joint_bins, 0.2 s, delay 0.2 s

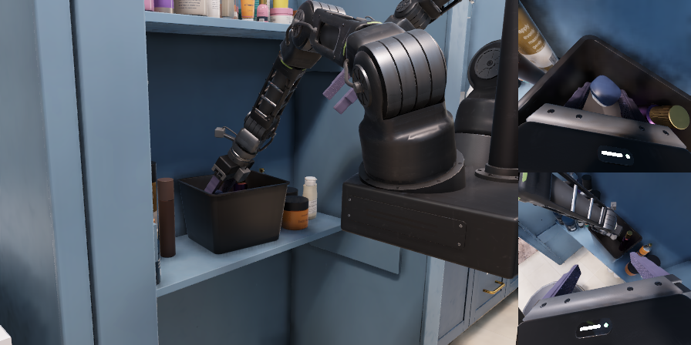R joints 9 -18 9 144 23 23 101, 430 -136 396, 52 39 -76, 77 -61 21, 110. L joints -34 78 -28 70 136 -20 79, 721 16 121, 57 13 -81, 23 -97 0, 61. Torso joints 534. Camera -319 839 476, 70 -68 -21, -69 -72 1

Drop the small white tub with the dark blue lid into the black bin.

128 128 128 128 128 128 128 255 130 134 127 123 127 129 131 120 128
